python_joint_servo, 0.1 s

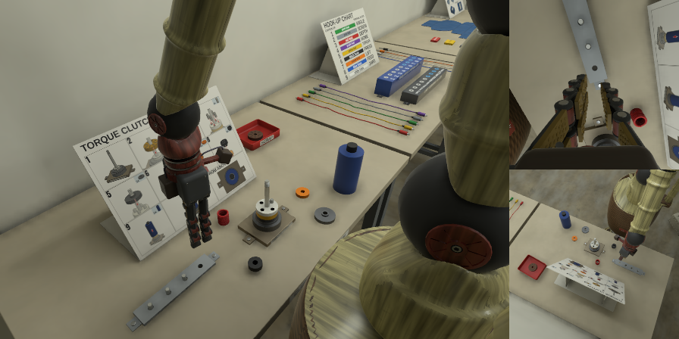R joints -9 2 40 111 -1 27 -66, 442 64 119, 0 -1 -100, 97 -24 0, 18. Torso joints 257. Base. Camera 31 339 638, 53 -60 -60, -76 -65 -2
arm.servo_j([-0.157, 0.040, 0.706, 1.929, -0.016, 0.468, -1.152])
arm.gripper.move(0.018)
torso.move(0.257)
base.move(0.000, 0.000, 0.000)

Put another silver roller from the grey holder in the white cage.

arm.servo_j([-0.241, 0.121, 0.744, 1.877, -0.011, 0.395, -0.990])
